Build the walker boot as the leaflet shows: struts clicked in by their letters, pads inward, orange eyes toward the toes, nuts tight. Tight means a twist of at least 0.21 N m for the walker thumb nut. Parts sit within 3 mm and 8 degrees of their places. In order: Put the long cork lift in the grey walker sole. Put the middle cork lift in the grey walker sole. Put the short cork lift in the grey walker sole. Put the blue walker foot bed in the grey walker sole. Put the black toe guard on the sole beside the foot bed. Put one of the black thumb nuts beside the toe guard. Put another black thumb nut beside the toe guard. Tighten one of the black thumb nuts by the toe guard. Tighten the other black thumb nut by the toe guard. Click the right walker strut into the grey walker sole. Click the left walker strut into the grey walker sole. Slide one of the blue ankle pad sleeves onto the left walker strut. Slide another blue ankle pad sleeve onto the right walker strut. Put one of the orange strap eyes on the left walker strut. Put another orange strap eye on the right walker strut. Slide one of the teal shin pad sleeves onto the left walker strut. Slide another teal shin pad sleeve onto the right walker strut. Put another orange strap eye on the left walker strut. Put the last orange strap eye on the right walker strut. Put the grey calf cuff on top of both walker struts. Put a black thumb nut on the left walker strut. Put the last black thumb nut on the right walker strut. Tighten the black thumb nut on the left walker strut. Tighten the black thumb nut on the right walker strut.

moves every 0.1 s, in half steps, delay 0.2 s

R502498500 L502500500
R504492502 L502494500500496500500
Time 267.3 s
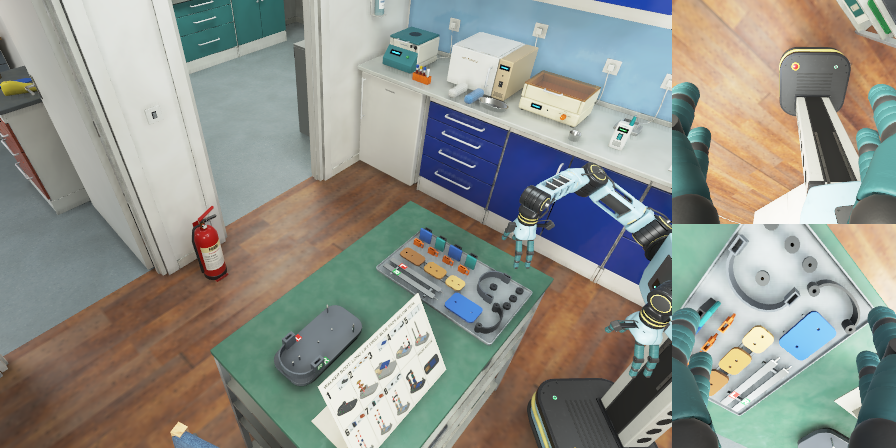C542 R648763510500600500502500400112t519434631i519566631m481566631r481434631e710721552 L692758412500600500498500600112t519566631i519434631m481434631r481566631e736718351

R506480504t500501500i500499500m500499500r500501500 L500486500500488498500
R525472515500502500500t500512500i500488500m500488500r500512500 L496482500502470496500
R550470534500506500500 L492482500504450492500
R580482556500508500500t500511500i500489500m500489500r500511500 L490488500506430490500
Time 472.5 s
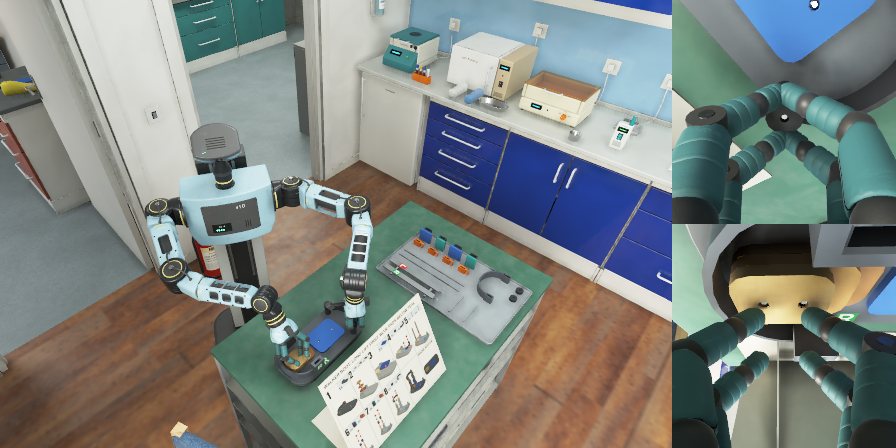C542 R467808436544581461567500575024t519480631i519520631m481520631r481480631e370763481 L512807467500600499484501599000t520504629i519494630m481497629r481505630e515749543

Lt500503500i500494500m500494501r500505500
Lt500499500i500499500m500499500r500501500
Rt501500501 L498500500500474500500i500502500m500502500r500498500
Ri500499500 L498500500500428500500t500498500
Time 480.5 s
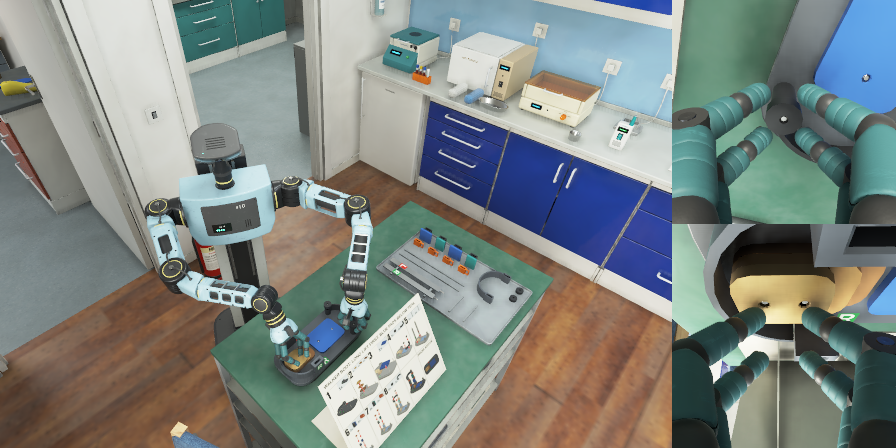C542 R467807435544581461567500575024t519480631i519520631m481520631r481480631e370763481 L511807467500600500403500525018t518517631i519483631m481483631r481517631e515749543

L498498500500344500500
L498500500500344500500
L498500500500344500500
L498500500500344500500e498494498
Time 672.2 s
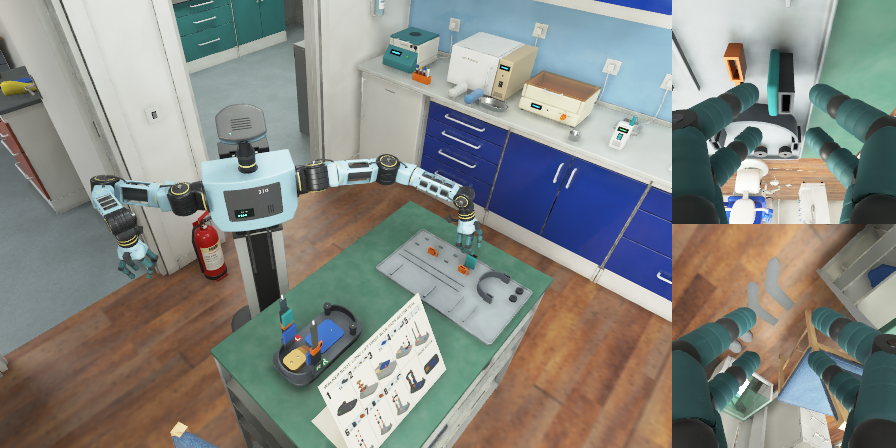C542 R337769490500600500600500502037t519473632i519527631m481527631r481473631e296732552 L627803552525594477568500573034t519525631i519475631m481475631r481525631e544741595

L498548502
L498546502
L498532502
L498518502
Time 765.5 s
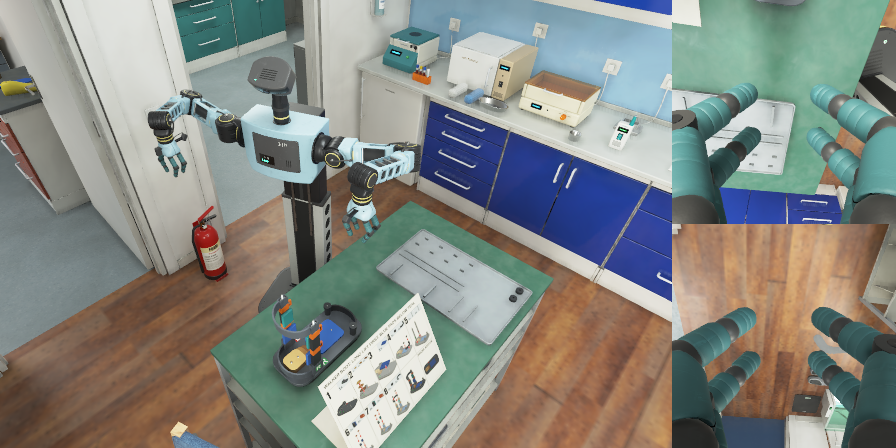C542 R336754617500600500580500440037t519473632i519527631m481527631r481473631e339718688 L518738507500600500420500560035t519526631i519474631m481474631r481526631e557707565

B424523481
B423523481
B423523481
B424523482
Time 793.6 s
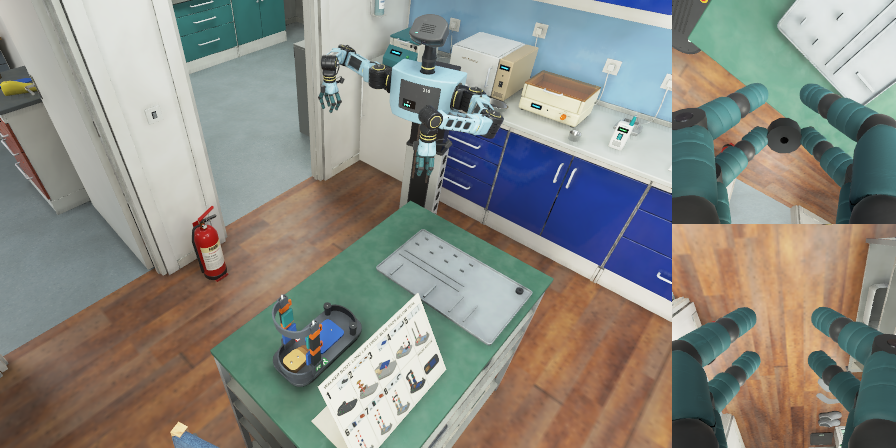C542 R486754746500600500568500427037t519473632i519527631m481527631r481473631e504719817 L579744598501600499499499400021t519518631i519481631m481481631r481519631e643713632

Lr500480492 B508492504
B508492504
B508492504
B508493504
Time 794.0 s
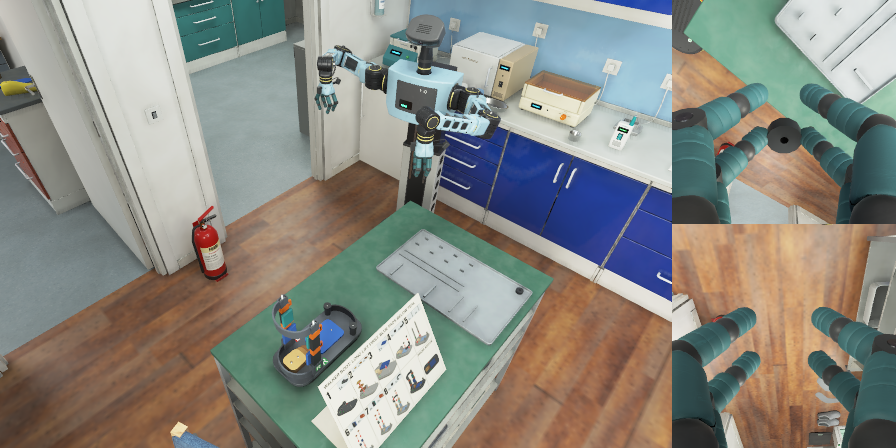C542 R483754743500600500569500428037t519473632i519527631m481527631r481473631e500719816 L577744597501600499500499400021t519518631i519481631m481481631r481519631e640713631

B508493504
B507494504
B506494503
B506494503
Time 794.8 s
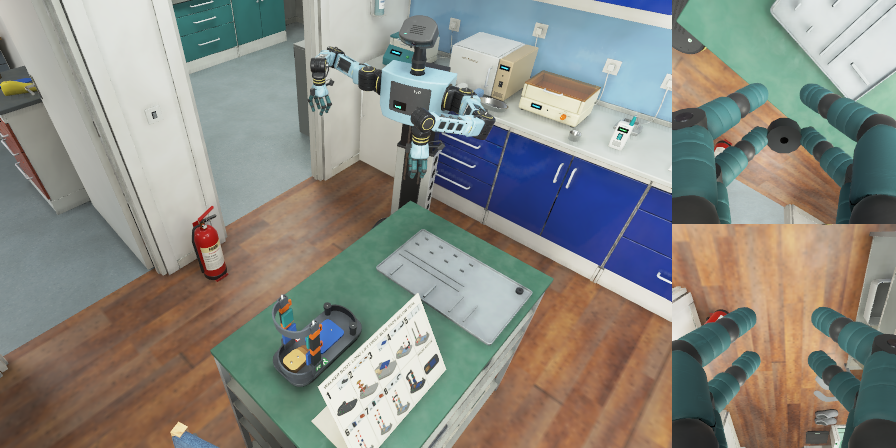C542 R475754739500600500571500429037t519473632i519527631m481527631r481473631e491719811 L573744594501600499502499400021t519518631i519481631m481481631r481519631e635713630

B503498501
Lm500519492 B501498501
Lr500480492
Lm500520492
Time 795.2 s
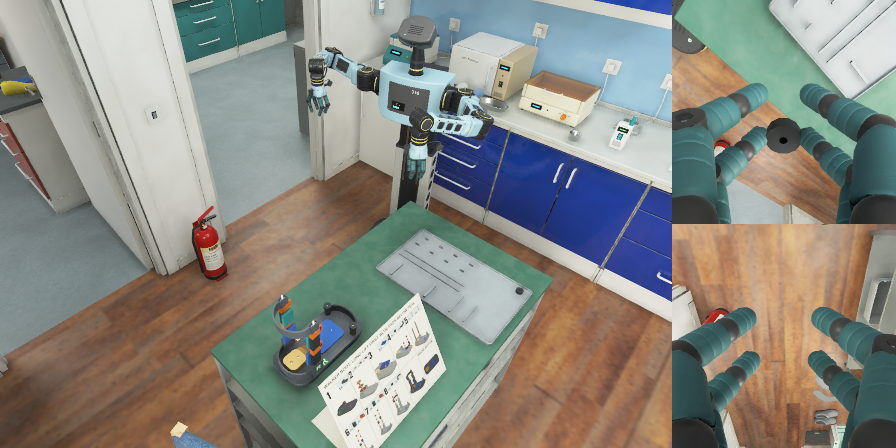C542 R473754738500600500571500429037t519473632i519527631m481527631r481473631e489719810 L571744593501600499502499400021t519518631i519481631m481481631r481518631e634713630

B501499500
B502498501
B503498501
B503497502
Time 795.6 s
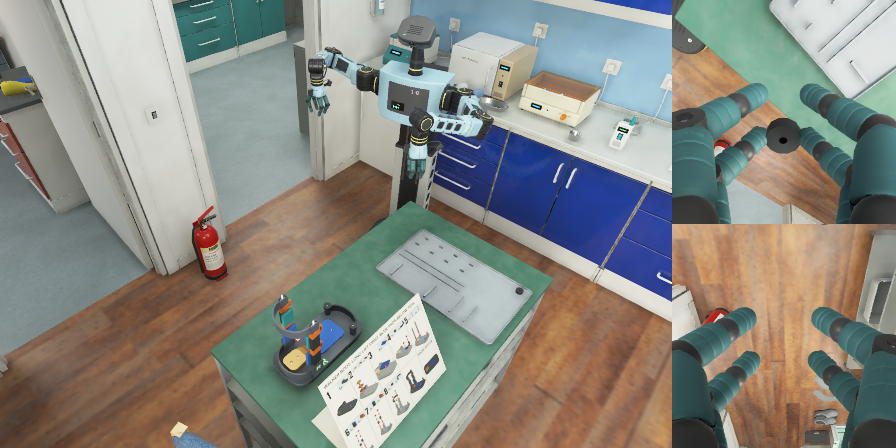C542 R473754738500600500571500430037t519473632i519527631m481527631r481473631e489719810 L571743594501600499502499400021t519518631i519481631m481481631r481518631e634713630

B504496502
B505495502
Lm500520491 B506495502
B506494503
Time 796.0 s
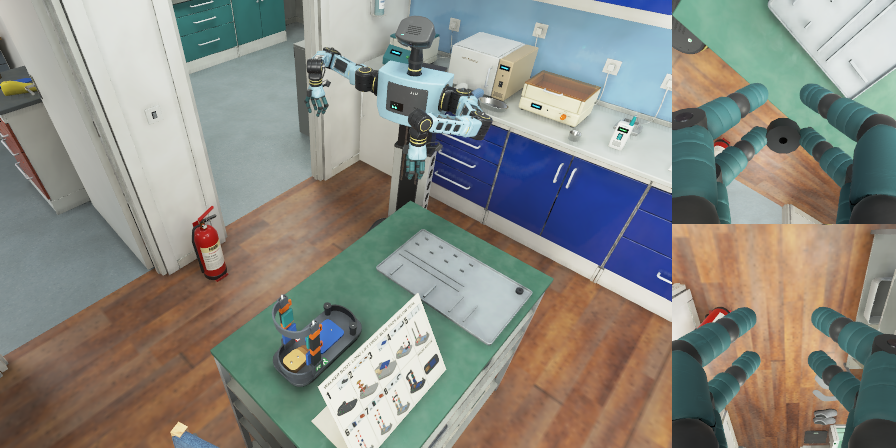C542 R471754736500600500571500430037t519473632i519527631m481527631r481473631e486719809 L570744593501600499503499400021t519518631i519481631m481481631r481518631e632713629

B507494504
B507494504
Lm500521492 B507493504
Lr500481493 B508492504
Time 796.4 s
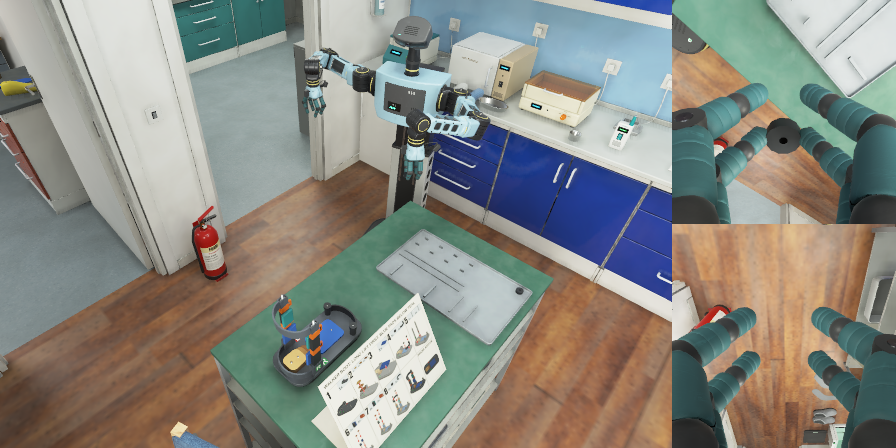C542 R468754734500600500572500431037t519473632i519527631m481527631r481473631e482719807 L568744591501600499504499400021t519518631i519481631m481481631r481518631e630713629

B508492504
B508493504
B508492504
B509492504
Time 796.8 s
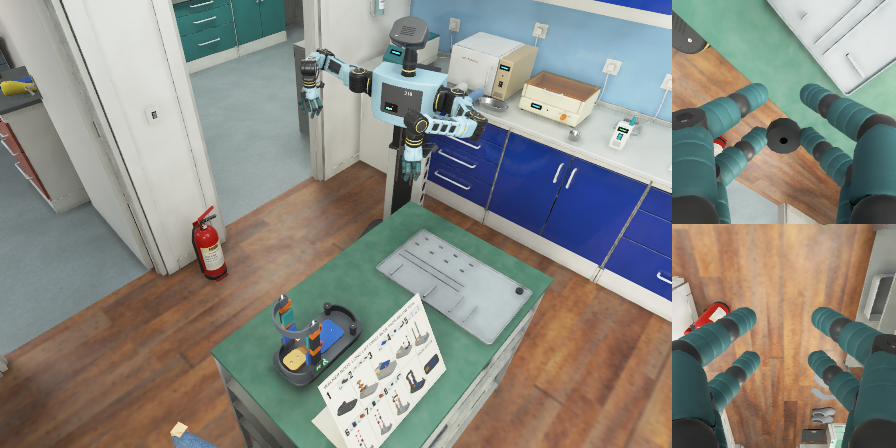C542 R463754732500600500573500431037t519473632i519527631m481527631r481473631e477719804 L565744590501600499505499400021t519518631i519481631m481481631r481519631e627713628

Lr500480492 B508492504
B508493504
B508493504
B508493503
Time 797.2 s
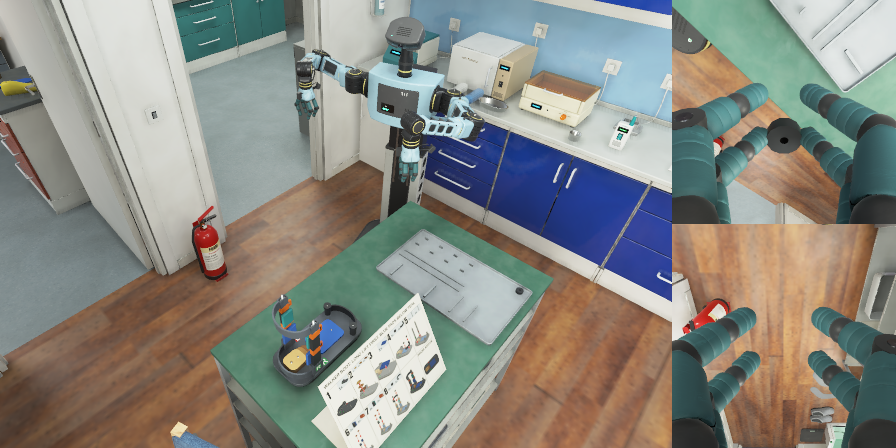C542 R459754729500600500574500432037t519473632i519527631m481527631r481473631e472719802 L563744588501600499506499400021t519518631i519481631m481481631r481519631e624713627

B507493503
B506494503
B506494503
Lr500479492 B505495503
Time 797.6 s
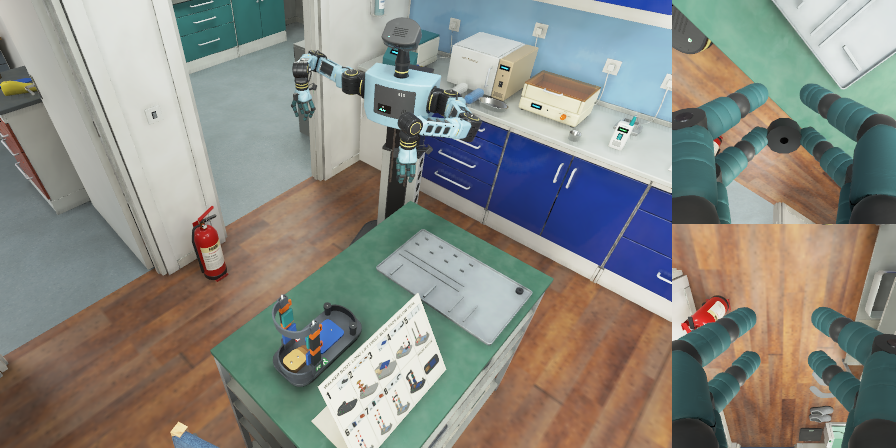C542 R456754727500600500574500433037t519473632i519527631m481527631r481473631e468719800 L561744587501600499507499400021t519518631i519481631m481481631r481519631e621713626

B505496503
B504497502
B503497501
B502497501
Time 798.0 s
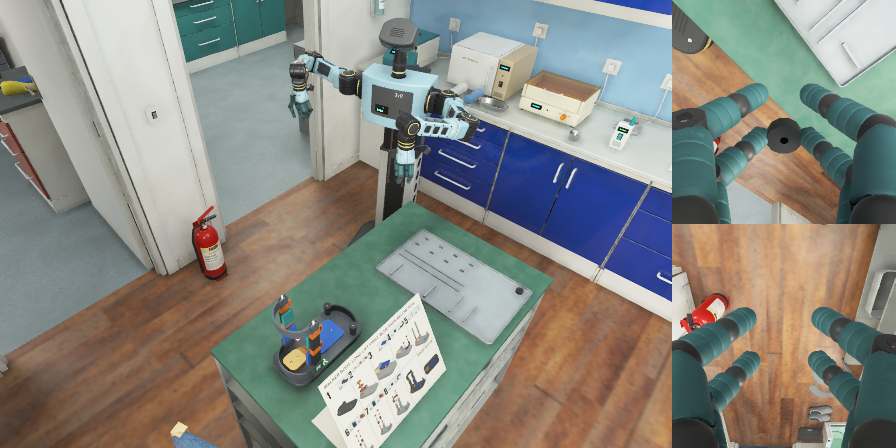C542 R453754725500600500575500434037t519473632i519527631m481527631r481473631e465719798 L559744586501600499508499400021t519518631i519481631m481481631r481519631e620713626

hold
hold
B501500500
hold
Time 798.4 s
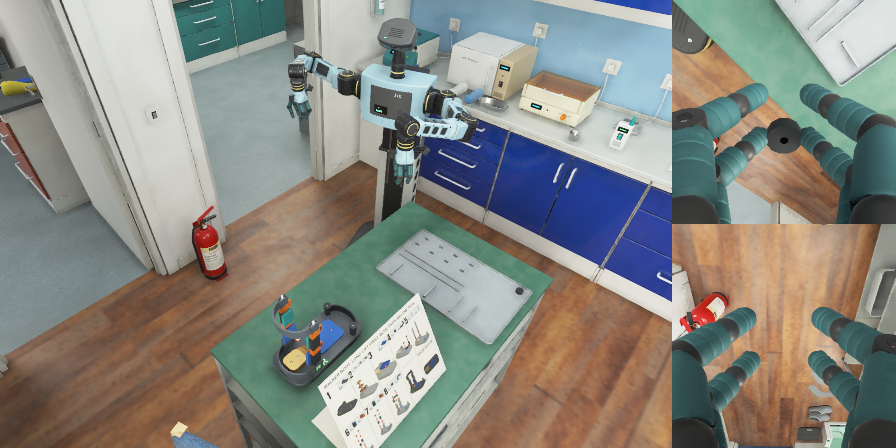C542 R452754724500600500575500434037t519473632i519527631m481527631r481473631e463719797 L558744585501600499508499400021t519518631i519481631m481481631r481519631e618713625

B502498501
B502497502
B504496502
B504496502
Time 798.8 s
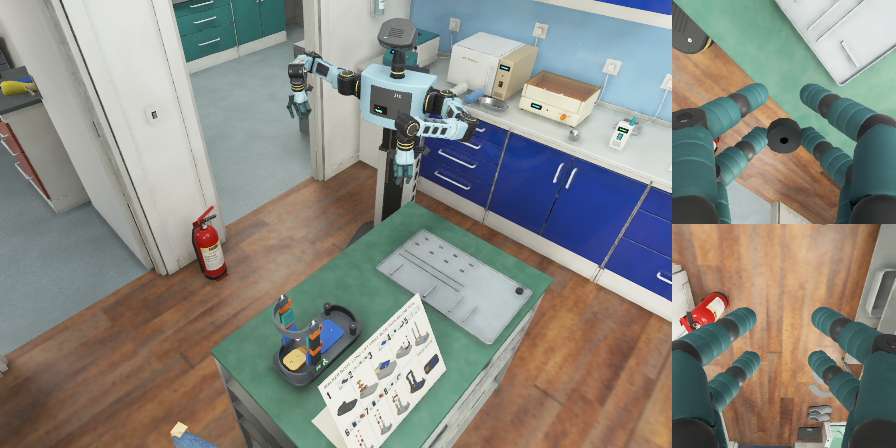C542 R452754723500600500575500434037t519473632i519527631m481527631r481473631e463719797 L558744585501600499508499400021t519518631i519481631m481481631r481519631e618713625

B505496502
B505495503
B506494503
B507494503
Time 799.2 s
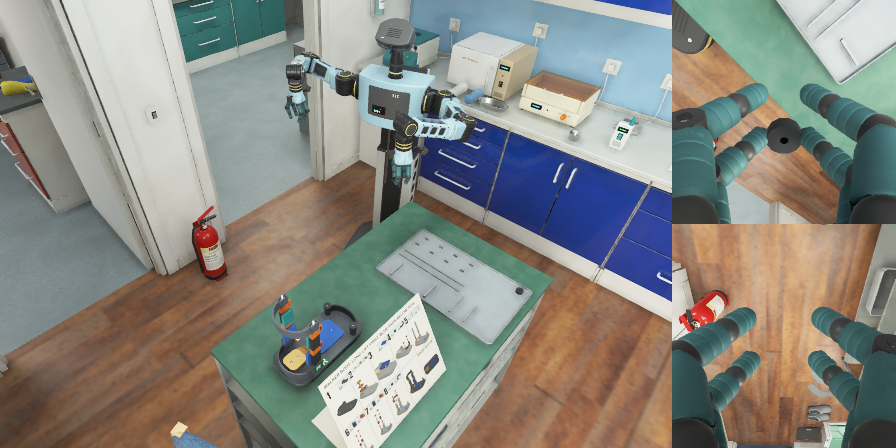C542 R449754722500600500575500434037t519473632i519527631m481527631r481473631e460719795 L556744584501600499509499400021t519518631i519481631m481481631r481519631e617713625

Lr500478491 B507494503
B508493504
B508492504
B508492504
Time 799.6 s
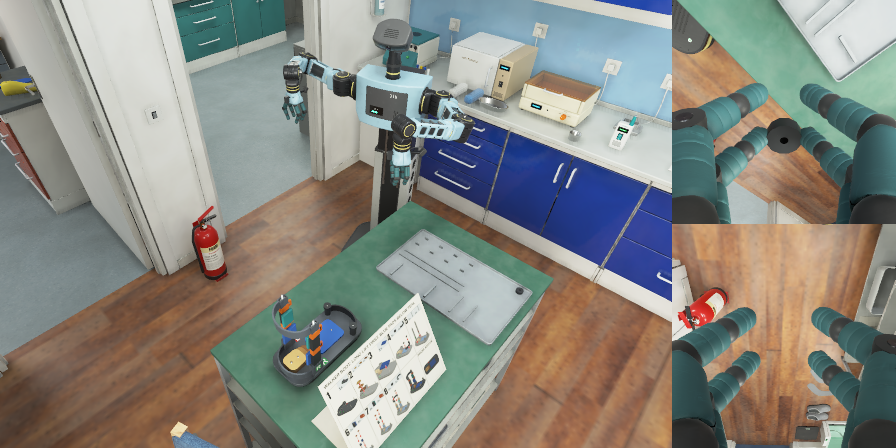C542 R446754719500600500576500435037t519473632i519527631m481527631r481473631e455719793 L554744583501600499510499400021t519518631i519481631m481481631r481519631e614713624

B508492504
B508492504
Lm500521493 B508492504
B508493504
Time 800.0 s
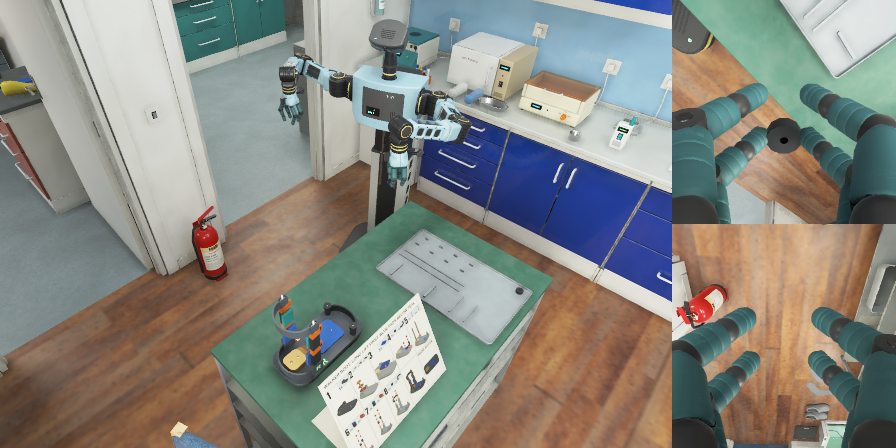C542 R442754717500600500577500436037t519473632i519527631m481527631r481473631e451719790 L552744581501600499511499401021t519518631i519481631m481481631r481519631e611713623

B508493504
Lm500521492 B508493504
B508493504
B507493504
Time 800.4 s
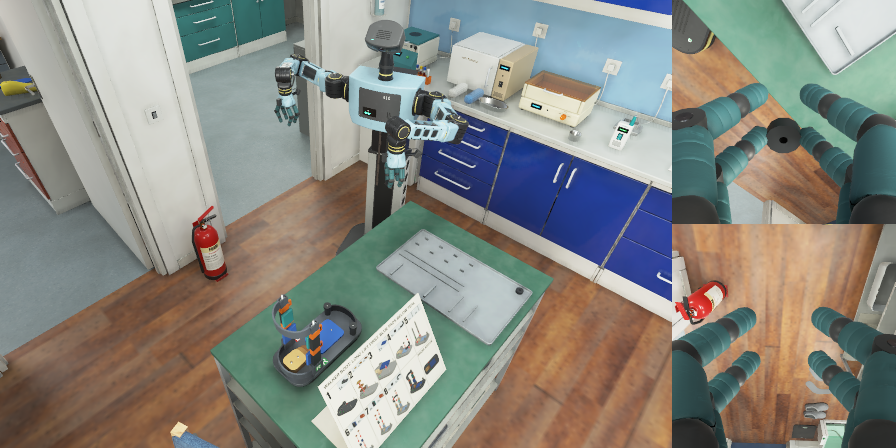C542 R438754714500600500577500437037t519473632i519527631m481527631r481473631e447719788 L549744580501600499512499401021t519518631i519481631m481481632r481519631e608713622

Lm500521491 B506494503
B506494503
B506495502
B505495502
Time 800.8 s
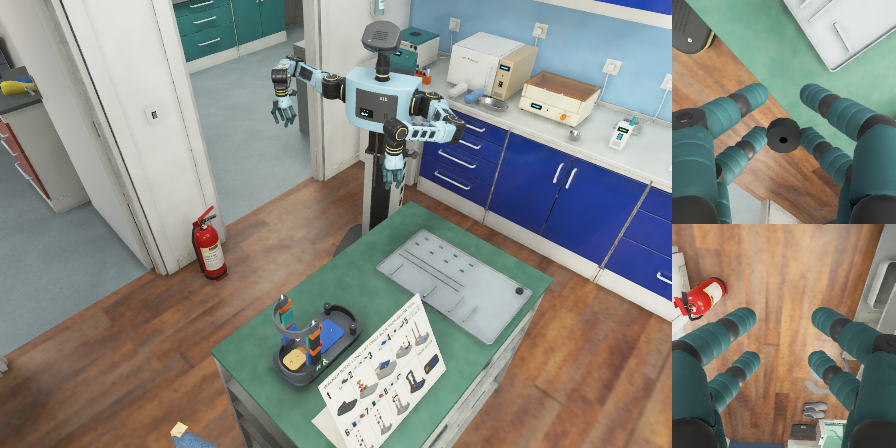C542 R434754711500600500578500438037t519473632i519527631m481527631r481473631e441719784 L547744578501600499513499401021t519518631i519481631m481481632r481519631e605713620

B504496502
Lm500521490 B503497502
B502498501
hold
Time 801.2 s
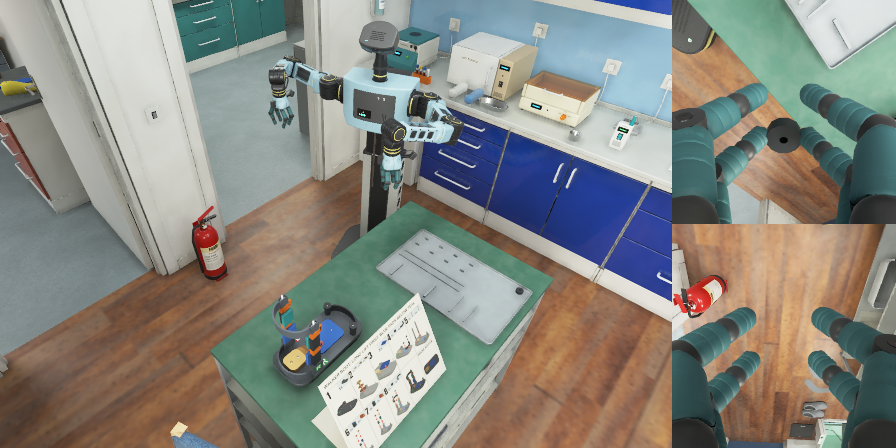C542 R431754709500600500579500438037t519473632i519527631m481527631r481473631e439719783 L545744577501600499514499401021t519518631i519481631m481481632r481519631e604713620

hold
B501499501
B502498501
B503497502
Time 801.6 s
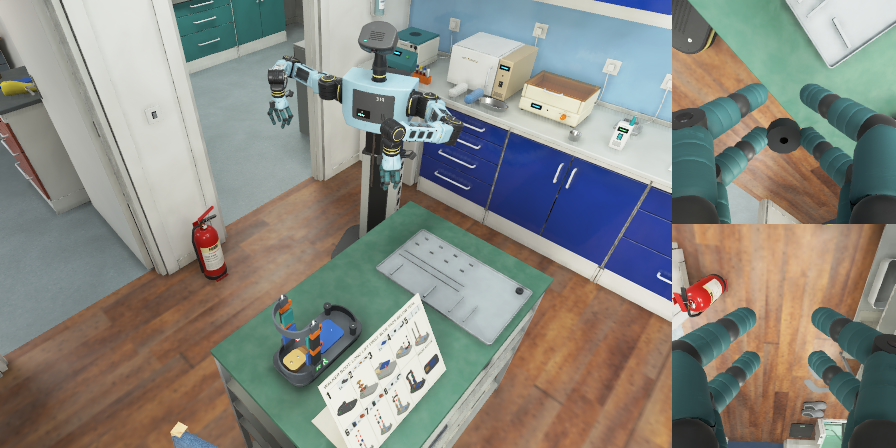C542 R431754709500600500579500438037t519473632i519527631m481527631r481473631e438719783 L545744577501600499514499401021t519518631i519481631m481481631r481519631e603713620

B504496502
B506495503
B507494503
B507493503
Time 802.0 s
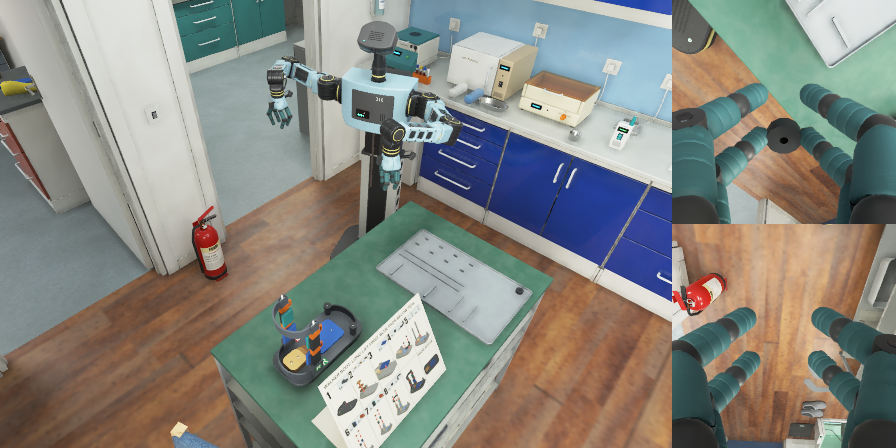C542 R430754707500600500579500439037t519473632i519527631m481527631r481473631e437719781 L545744576501600499514499401021t519518631i519481631m481481631r481519631e602713620

B507493504
B508493504
B508493504
B507493503
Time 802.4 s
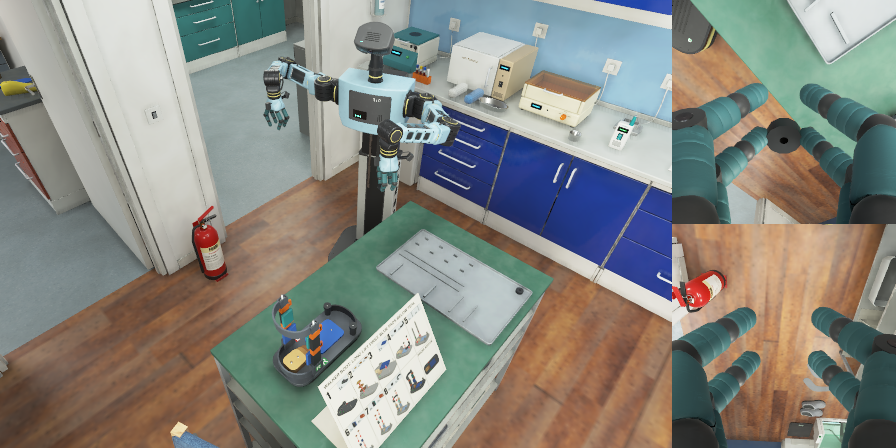C542 R426754704500600500580500439037t519473632i519527631m481527631r481473631e432719778 L542744574501600499515499401021t519518631i519481631m481481631r481519631e599713618

B506494503
Lm500522491 B506495503
B505495503
B504496502
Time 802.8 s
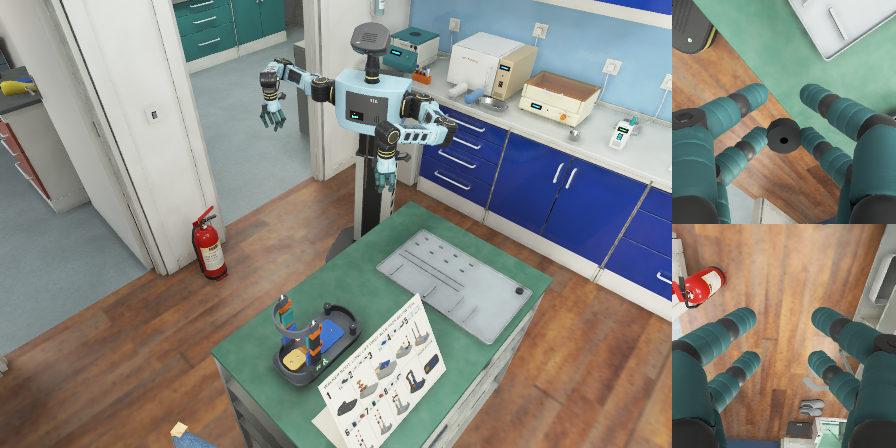C542 R423754702500600500580500440037t519473632i519527631m481527631r481473631e428719776 L540744573501600500516499401021t519518631i519481631m481481631r481519631e597713617

Lr500478490
hold
B501500500
B502499501
